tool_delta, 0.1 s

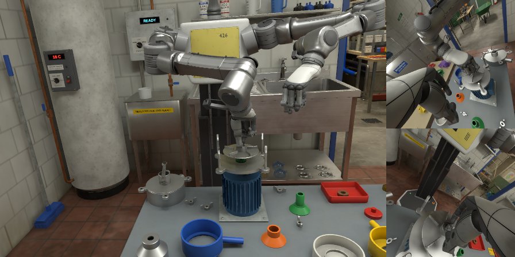R 133 360 852, 2 100 -1, 39 0 92, 9, tips 17 33 122, 18 69 124, 7 47 79, -11 43 71. L 297 261 856, 0 100 1, 77 0 63, 9, tips 17 -33 122, 18 -69 124, 7 -47 80, -11 -43 72. Base. Camera 602, -2 32 95, 100 7 0

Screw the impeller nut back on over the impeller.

R501501500500502477499t499500500i500499500m500500502r500501500 L500500500500500500501t500500500i500500501m500500500r500500500 B500500500
